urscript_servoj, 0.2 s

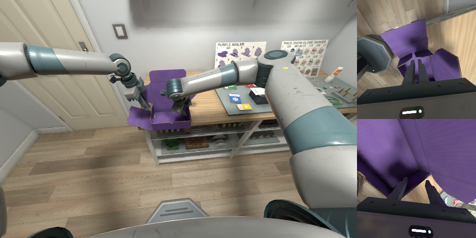R joints 94 20 -107 107 62 -91 36, 651 -111 877, 42 -30 -86, 69 -51 52, 62. L joints 106 33 -115 99 104 -59 141, 642 119 921, 7 -23 -97, 98 -15 11, 11. Torso joints 664. Base. Head -6 49. Camera 134 -8 1386, 65 -6 -76, -10 -100 0
servoj([1.6331, 0.3451, -1.8704, 1.8596, 1.0851, -1.5911, 0.6307]) # right
rq_move(132) # right
servoj([1.8467, 0.5736, -2.0002, 1.7262, 1.8174, -1.0279, 2.4615]) # left
rq_move(233) # left
set_torso([0.664])
set_base([0.000, 0.000, 0.0000])
set_head([-0.0978, 0.8514])

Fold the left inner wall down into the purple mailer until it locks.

servoj([1.5680, 0.3868, -1.7268, 1.6686, 1.3663, -1.5582, 0.7020]) # right
rq_move(137) # right
servoj([1.8061, 0.7691, -1.9407, 1.8088, 1.7971, -0.9290, 2.0167]) # left
rq_move(238) # left
set_torso([0.667])
set_base([0.000, 0.000, -0.0001])
set_head([-0.0950, 0.8503])
